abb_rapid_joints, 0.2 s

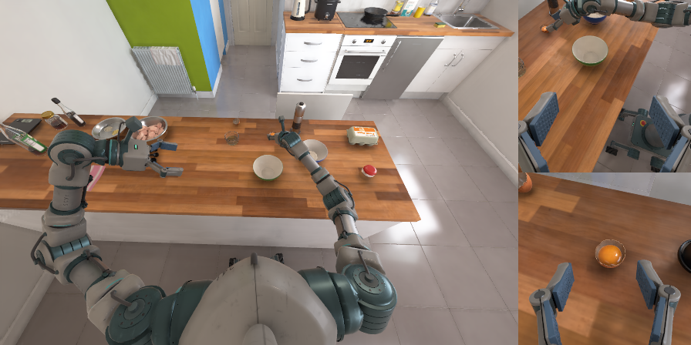R joints 58 22 -45 69 -149 52 21, 769 -163 763, 79 18 -59, 22 -97 1, 70. L joints 63 60 -19 117 -64 83 -11, 412 204 1050, 23 -79 -56, -95 -32 6, 96. Torso joints 379. Base. Camera 74 -5 1466, 54 -5 -84, -9 -100 0
T_ROB_R: MoveAbsJ [58.1,21.8,-45.5,69.3,-148.8,51.7,21.3], vmax, fine, tool0;
T_ROB_R: g_MoveTo 70.0;
T_ROB_L: MoveAbsJ [63.3,59.8,-19.4,116.7,-63.6,83.4,-11.0], vmax, fine, tool0;
T_ROB_L: g_MoveTo 96.0;
Set_torso [379.4];
Set_base [0.0,0.0,0.0];

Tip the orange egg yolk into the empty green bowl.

T_ROB_R: MoveAbsJ [59.3,19.6,-45.9,63.2,-148.1,48.3,19.1], vmax, fine, tool0;
T_ROB_L: MoveAbsJ [63.3,59.8,-19.4,116.6,-63.6,83.4,-11.0], vmax, fine, tool0;
